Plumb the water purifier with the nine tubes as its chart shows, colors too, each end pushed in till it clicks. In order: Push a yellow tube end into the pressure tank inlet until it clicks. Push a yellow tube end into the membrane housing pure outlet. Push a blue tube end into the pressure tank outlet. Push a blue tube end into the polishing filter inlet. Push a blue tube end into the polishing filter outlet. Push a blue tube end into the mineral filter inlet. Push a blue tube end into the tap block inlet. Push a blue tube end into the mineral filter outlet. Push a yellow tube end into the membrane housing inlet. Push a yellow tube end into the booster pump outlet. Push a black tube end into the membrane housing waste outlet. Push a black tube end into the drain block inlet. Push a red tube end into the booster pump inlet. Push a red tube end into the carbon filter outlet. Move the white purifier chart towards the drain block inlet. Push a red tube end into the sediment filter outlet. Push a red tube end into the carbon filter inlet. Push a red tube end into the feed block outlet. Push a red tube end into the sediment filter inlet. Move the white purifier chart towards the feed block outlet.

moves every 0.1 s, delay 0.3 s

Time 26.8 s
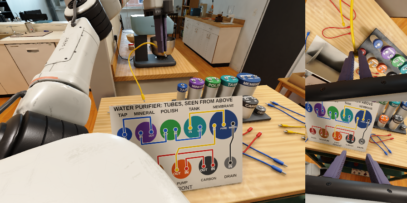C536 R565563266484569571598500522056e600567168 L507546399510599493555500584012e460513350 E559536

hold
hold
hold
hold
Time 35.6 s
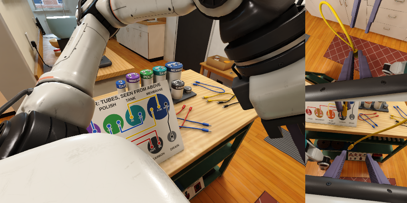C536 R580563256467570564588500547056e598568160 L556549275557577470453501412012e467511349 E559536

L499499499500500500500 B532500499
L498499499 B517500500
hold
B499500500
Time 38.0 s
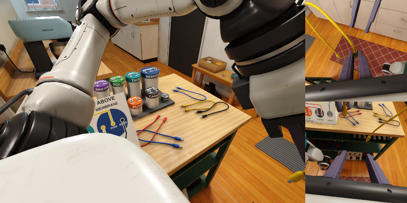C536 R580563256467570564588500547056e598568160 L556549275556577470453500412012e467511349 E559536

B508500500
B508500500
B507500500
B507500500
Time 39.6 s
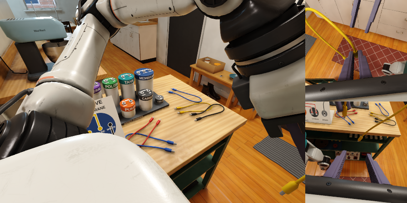C536 R580563256466570564588500547056e598568160 L556549275556577470453500412012e467511349 E559536

B502500500
B503500500
B503500500
B503500500
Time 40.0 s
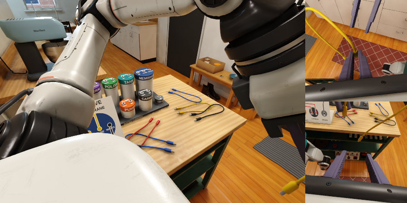C536 R580563256466570564588500547056e598568160 L556549275556577470453500412012e467511349 E559536

B503500500
B504500500
B504500500
B504500500
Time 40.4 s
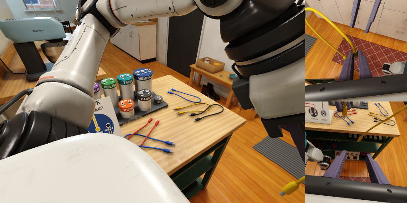C536 R580563256466570564588500547056e598568160 L556549275556577470453500412012e467511349 E559536

B504500500
B505500500
B505500500
B505500500
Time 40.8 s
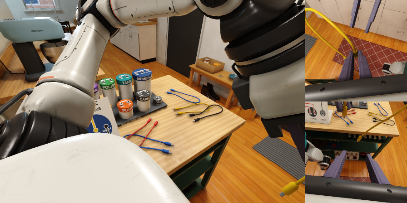C536 R580563256466570564588500547056e598568160 L556549275556577470453500412012e467511349 E559536

B505500500
B505500500
B505500500
B505500500
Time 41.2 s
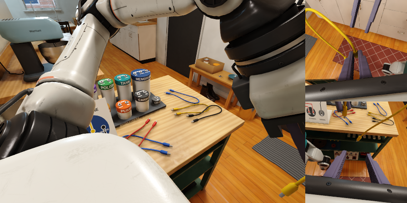C536 R580563256466570564588500547056e598568160 L556549275556577470453500412012e467511349 E559536

B506500500
B506500500
B505500500
B505500500
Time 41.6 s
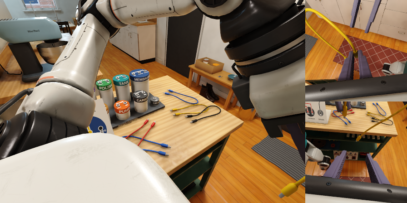C536 R580563256467570564588500547056e598568160 L556549275556577470453500412012e467511349 E559536

B505500500
B505500500
B505500500
B505500500
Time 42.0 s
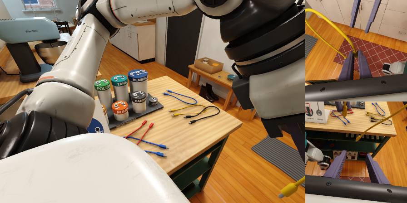C536 R580563256467570564588500547056e598568160 L556549275556577470453500412012e467511349 E559536

B505500500
B505500500
B504500500
B504500500
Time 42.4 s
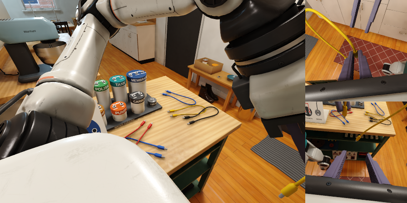C536 R580563256467570564588500547056e598568160 L556549275556577470453500412012e467511349 E559536

B504500500
B504500500
B503500500
B503500500
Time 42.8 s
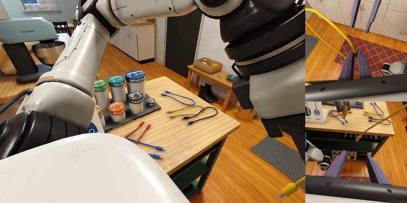C536 R580563256467570564588500547056e598568160 L556549275556577470453500412012e467511349 E559536

B503500500
hold
B502500500
hold
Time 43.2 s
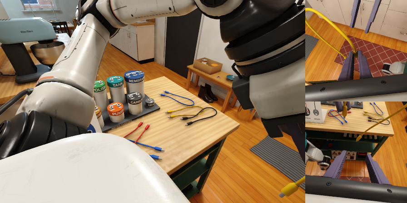C536 R580563256467570564588500547056e598568160 L556549275556577470453500412012e467511349 E559536

B502500500
hold
hold
hold
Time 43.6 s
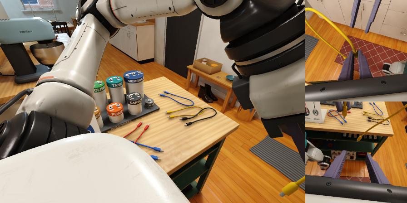C536 R580563256467570564588500547056e598568160 L556549275556577470453500412012e467511349 E559536

B505500499
B515500499
B527500500
B539500500
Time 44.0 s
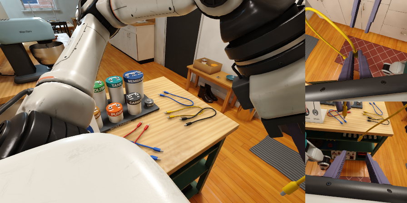C536 R580563256466570564588500547056e598568160 L556549275556577470453500412012e467511349 E559536

B550500500
B557500500
B560500499
B561500499
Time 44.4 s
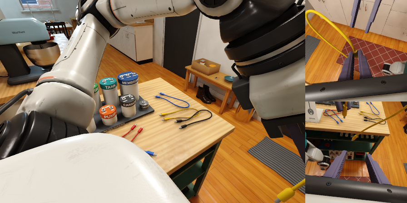C536 R580562256467570564588500547056e599568160 L556549275557577470453500412012e467511349 E559536

B559500500
B554500500
B547500499
B537500499
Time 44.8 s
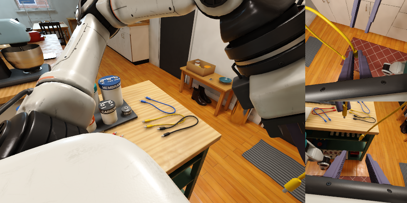C536 R580563256467570564588500547056e598568160 L556549275556577470453500412012e467511349 E559536

B525500500
B512500500
B503500502
B499500507
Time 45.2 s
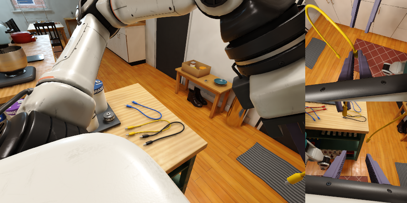C536 R580563256466570563588500547056e599568160 L556549275556577470453500412012e467511349 E559536

B500500513
B501500520
B501500527
B501500533
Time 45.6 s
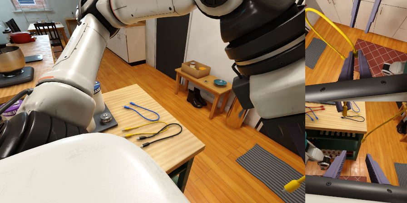C536 R580563257466570564588500547056e599568160 L556549275556577470453500412012e467511349 E559536

B501500539
L500500501 B501500544
B501500550
B502500555
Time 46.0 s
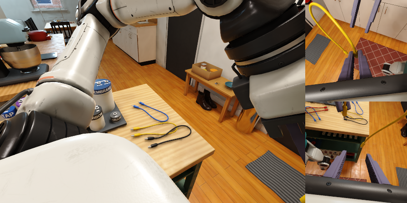C536 R580563256466570564588500547056e598568160 L556549275556577470453500412012e467511349 E559536

R500500501 B502500560
R500500501 B501500564
B501500568
B502500572
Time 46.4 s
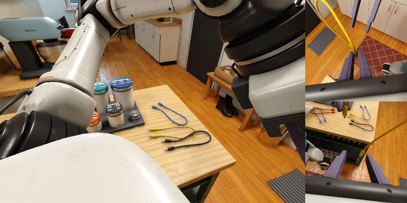C536 R580563256466570563588500547056e598568160 L556549276556577470453500412012e467511349 E559536

B502500575
L500500501 B502500578
R499500500500499500500 B501500580
B501500581
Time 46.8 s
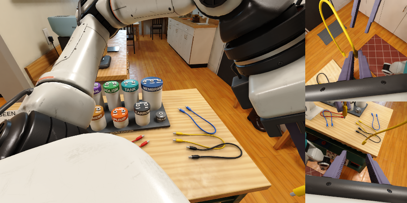C536 R580563257466570563588500547056e599568160 L556549276557577470453500412012e467511349 E559536

R500500500 B502500582
B502500583
L500500500 B502500583
B502500582
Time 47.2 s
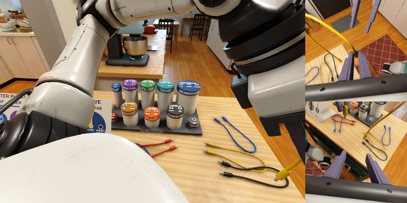C536 R580563257466570563588500548056e599568160 L556549276557577470453500412012e466511349 E559536

B502500581
B502500579
B502500577
B501501575
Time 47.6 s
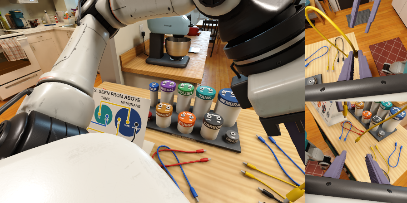C536 R580563257466570563588500548056e599568160 L555549276557577470453500412012e466511349 E559536

B501501572
B501500568
B502500564
B502500560
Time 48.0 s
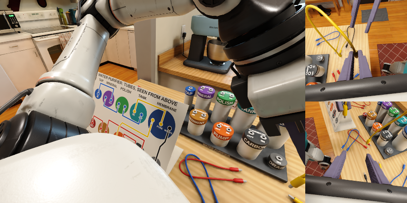C536 R580563257466570563588500548056e598568160 L555549276556577470453500412012e466511349 E559536

R500500500500501500500 B501500555
L500500500 B501500550
L500500499 B501500544
B501500538
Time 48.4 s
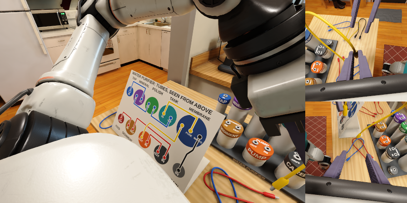C536 R580563257466570563588500548056e598568160 L555549276557577470453500412012e466511349 E559536

B500500532
R500500499 B500500526
B500500520
B501500513
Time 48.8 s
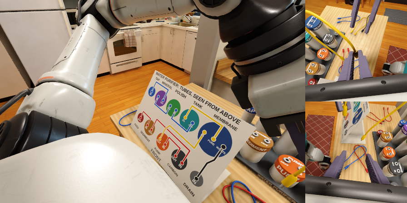C536 R580563257466570563588500547056e598568160 L555549276556577470453500412012e466511349 E559536

R501500500 L501500499 B501500506
hold
hold
hold
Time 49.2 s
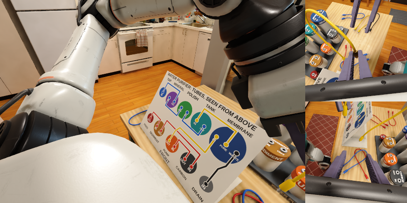C536 R580563256466570563588500547056e599568160 L556549276556577470453500412012e467511349 E559536

hold
hold
hold
E498500
